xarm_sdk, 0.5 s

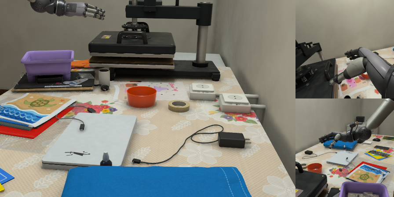R 634 -220 305, 89 19 -41, 29 -94 18, 81, tips 13 -10 103, 18 89 104, 3 90 105, -11 90 102. Camera 5 -1340 430, 59 72 -35, 78 -63 2
arm.set_servo_cartesian([633.8, -220.2, 305.0, 156.4, -63.3, 38.2])
arm.set_gripper_position(850)
arm.move_thumb(12.5, -10.4, 103.3)
arm.move_index(17.8, 89.0, 104.3)
arm.move_middle(3.3, 89.6, 105.3)
arm.move_ring(-10.6, 89.9, 102.2)

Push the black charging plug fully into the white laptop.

arm.set_servo_cartesian([534.4, -382.6, 270.6, 161.8, -14.8, 39.6])
